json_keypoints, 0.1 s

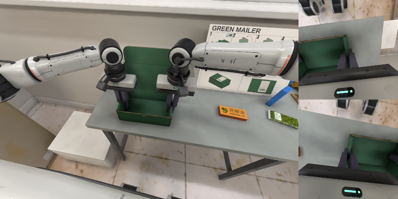R 464 -9 36, 0 0 -100, -6 100 0, 9. L 452 200 22, -1 0 -100, -7 100 0, 9. Base. Head 12 50. Camera 144 16 464, 63 14 -76, 21 -98 0
{"right": {"points": [463.6, -8.9, 156.1, 464.7, -24.0, 36.1, 463.0, 5.3, 36.0]}, "left": {"points": [452.3, 199.9, 141.6, 450.7, 214.7, 21.6, 452.6, 185.8, 21.5]}, "base": [0.0, 0.0, 0.000], "head": [0.211, 0.871]}

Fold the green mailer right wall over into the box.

{"right": {"points": [463.1, -5.9, 141.1, 464.0, -20.4, 21.2, 462.5, 7.6, 21.0]}, "left": {"points": [452.4, 199.0, 138.6, 450.4, 209.0, 18.6, 451.7, 189.0, 18.6]}, "base": [0.0, 0.1, 0.000]}
